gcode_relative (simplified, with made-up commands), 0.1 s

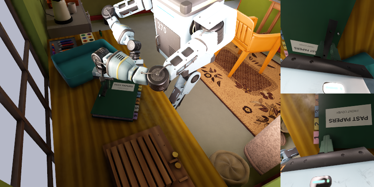R 302 5 55, 22 53 -82, 92 -40 -1, 0. L 511 51 109, 0 -2 -100, 84 -55 1, 21. Base. Camera 664 774 813, -32 -61 -73, -90 44 2

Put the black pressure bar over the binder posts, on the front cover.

T2 G91 G1 X1.2 Y-1.8 Z-0.9 A0.3 B0.5 C0.0 S14.8
